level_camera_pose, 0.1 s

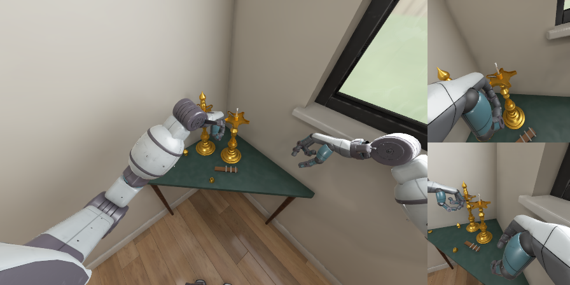R 347 497 360, -50 87 -6, -13 -1 99, 19, tips 22 30 153, 23 85 154, 9 54 92. L 35 505 501, 27 96 0, -30 8 -95, 0, tips 24 -48 133, 27 -67 135, 9 -56 79. Base. Head 6 48. Camera 804, 0 74 67, 100 0 0
R587624340450587494487499599019t500500500i500500500m500500500 L509626375527596500470508405000t500500500i500500500m500500500 B500500500 E500500

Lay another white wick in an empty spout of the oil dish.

Rm500500499 L511621380529596503484508402000t501494497i501506497
